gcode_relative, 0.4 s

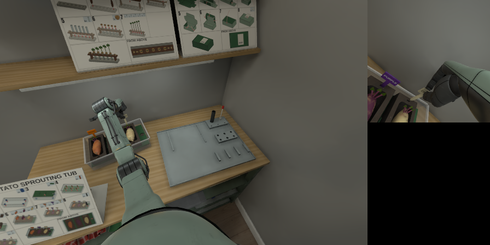R 860 175 182, 18 -23 -96, 98 9 16, 0, tips 20 47 148, 22 64 150, 8 54 76, -14 51 67. Base. Camera 108 -22 798, 68 -19 -71, -27 -96 0

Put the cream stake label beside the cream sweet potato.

G91 G1 X0.4 Y0.7 Z-11.3 A-0.5 B0.1 C0.0 S0.0
